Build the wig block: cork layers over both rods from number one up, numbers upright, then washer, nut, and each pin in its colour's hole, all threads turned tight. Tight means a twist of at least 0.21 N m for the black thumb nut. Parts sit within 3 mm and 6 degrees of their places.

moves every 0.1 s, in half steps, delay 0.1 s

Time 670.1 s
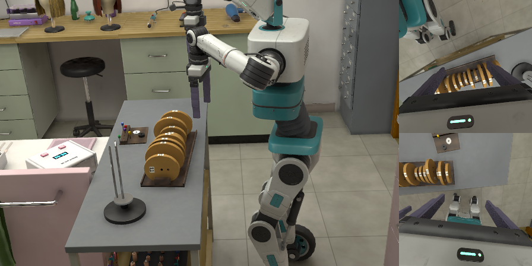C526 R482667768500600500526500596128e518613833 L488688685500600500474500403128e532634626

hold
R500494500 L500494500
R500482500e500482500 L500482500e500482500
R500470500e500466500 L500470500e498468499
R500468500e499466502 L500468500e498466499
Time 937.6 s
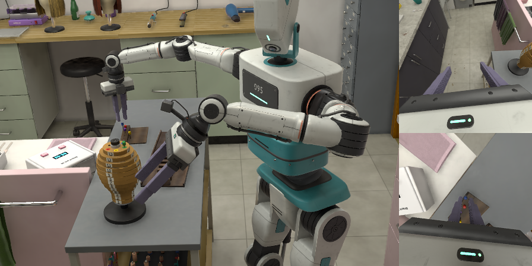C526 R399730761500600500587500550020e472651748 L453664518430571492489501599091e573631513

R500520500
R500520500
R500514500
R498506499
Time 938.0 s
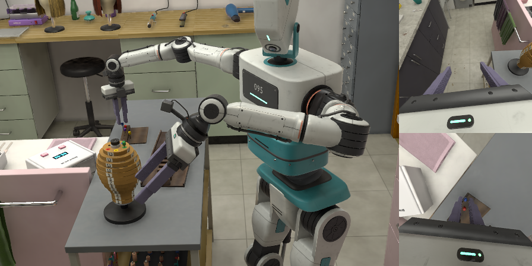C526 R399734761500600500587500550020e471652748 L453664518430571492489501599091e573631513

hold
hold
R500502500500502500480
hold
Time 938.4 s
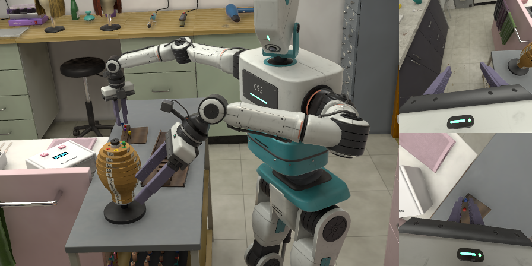C526 R399735761500600500587500550020e471653747 L453664518430571492489501599091e573631513

hold
hold
hold
hold
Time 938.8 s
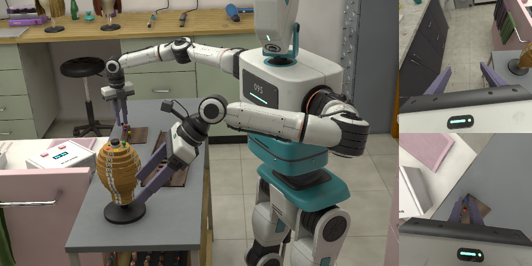C526 R399735761500600500587500549018e471653747 L453664518430571492489501599091e573631513

hold
hold
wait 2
R500496500
R500490500
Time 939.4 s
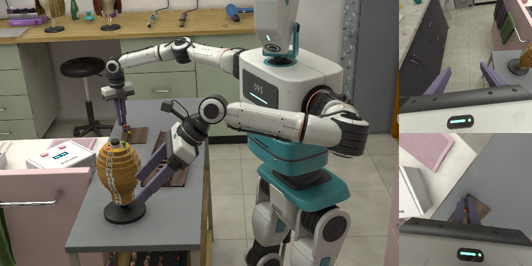C526 R399735761500600500587500549010e471653747 L453664518430571492489501599091e573631513

R501478498
R501466498
R501446498500498500500
R501428494498494499500
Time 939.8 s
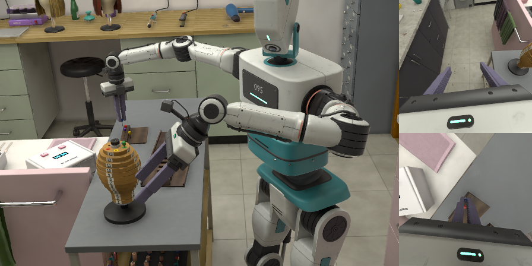C526 R399729761500600500587500550010e472651748 L453664518430571492489501599091e573631513

R504416479498486499500
R507414462501478498500e512472507
R510414450501472498500e515472507
R512414442501468498500
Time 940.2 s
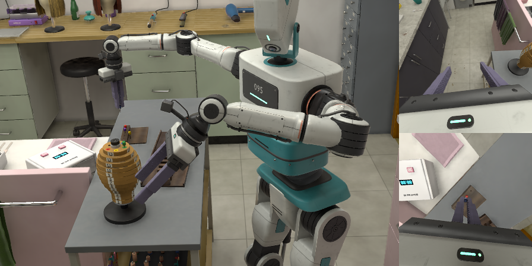C526 R400710754500600500580500560010e475646751 L453665518430571492489501599091e573631513

R512416439500466500500
R513416437498464499500
R513418437499464497500
R512422435501464498500
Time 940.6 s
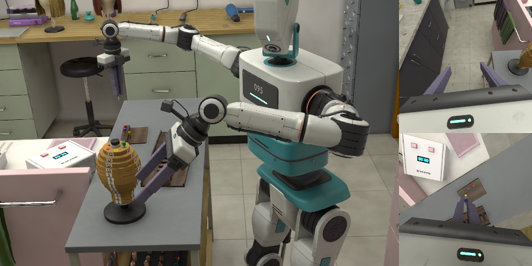C526 R403691741500600500561500579010e476642751 L453664518430571492489501599091e573631513

R512430430500464500500
R513438426498466499500
R515446422498466499500e486468477
R515454418498464499500
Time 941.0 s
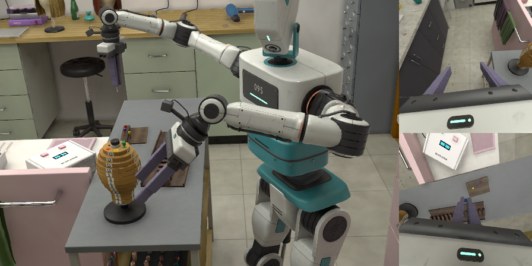C526 R406677727500600500540500592010e473636747 L453664518430571492489501599091e573631513

R516464413500464500500
R517474412500466500500
R517482407498466499500
R517486403498464499500e480476464
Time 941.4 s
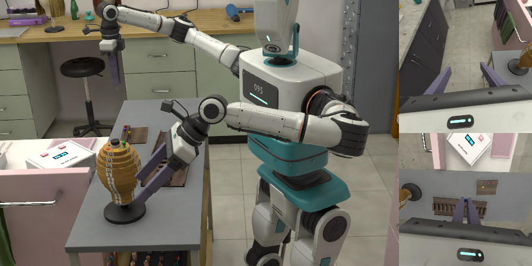C526 R410668706500600500510500599010e470631742 L453664518430571492489501599091e573632513

R519494397498464499500
R520498395500466500500
R519500397500466500500
R519500397498464499500
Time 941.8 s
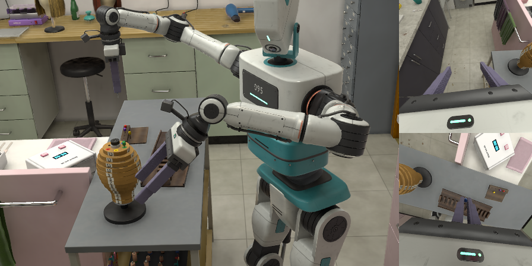C526 R415667683500600501483499598010e466627733 L453664518430571492489501599091e573631513

R520500395498464499500e481480444
R520500395498466499500e482476437
R519500397498466499500
R519500397499466502500
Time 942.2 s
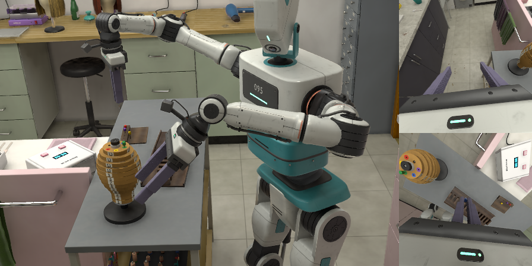C526 R419667660501600501457500590010e461622720 L453664518430571492489501599091e572631513

R518500394499464502500
R519500397498464499500
R519500397498466499500e495490417
R519500397499466502500e501490414
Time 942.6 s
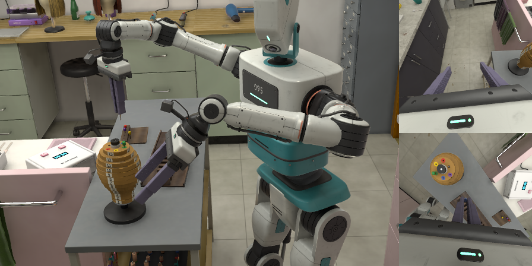C526 R424667636501600500433500575010e458621702 L453665518430571492489501599091e573631513

R518504406499468502500e504498418
R514510420499472502500e503504429
R509518447499482502500e501508456
R504526474500492500500e499510483
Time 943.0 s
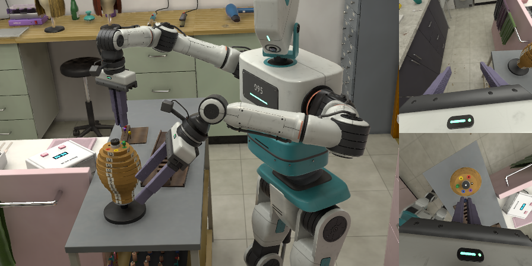C526 R428669617500600501418500557010e458620683 L453664518430571492489501599091e573632513

R501524491498498499500
R499518497
hold
hold
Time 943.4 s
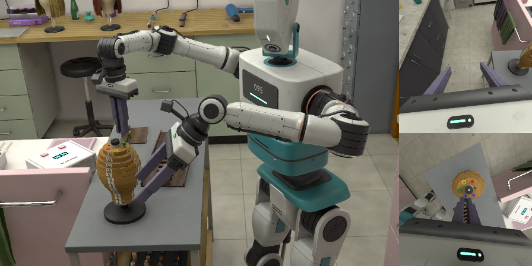C526 R428673614500600500417500556010e458622681 L453664518430571492489501599091e573631513

R500500500
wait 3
R500502500
R498504499
R498506499
R499508497
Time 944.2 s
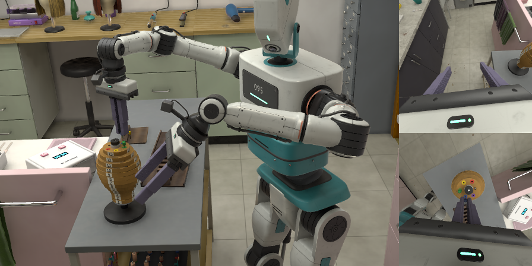C526 R428674614500600500417500556010e458622681 L453664518430571492489501599091e573631513

R500512500
R500516500500498500500
R500518500
R500520500
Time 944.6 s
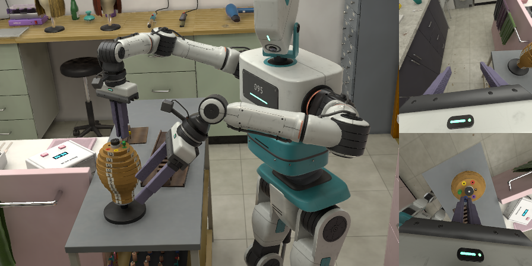C526 R428677614500600500417500555010e457624682 L453664518430571492489501599091e573631513

R499520502
R499518502
R500516500
hold
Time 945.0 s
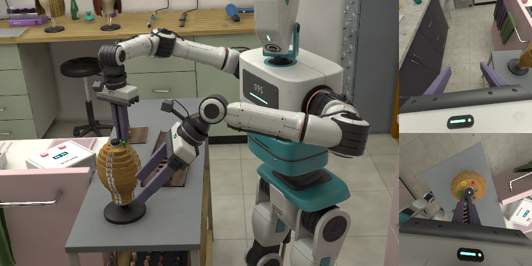C526 R428679614500600500417500555010e456625683 L453664518430571492489501599091e573631513

hold
R500508500503500499510
R500502500503500499506
R500500500501500498500
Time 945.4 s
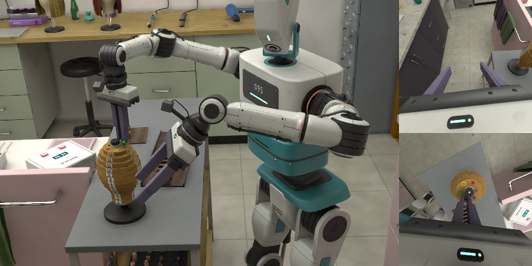C526 R428679614500600500417499555011e457625682 L453665518430571492489501599091e573631513

R500496500
R502480501
R502464501
R500446504500504500500
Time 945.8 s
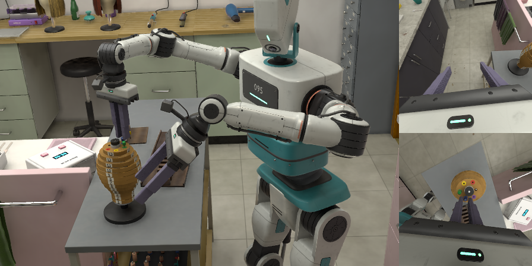C526 R428676614500600500417500555016e457624682 L453664518430571492489501599091e573631513

R497436512500508500504e515468495
R496462530500518500500
R494498548500528500500
R490520558500534500500
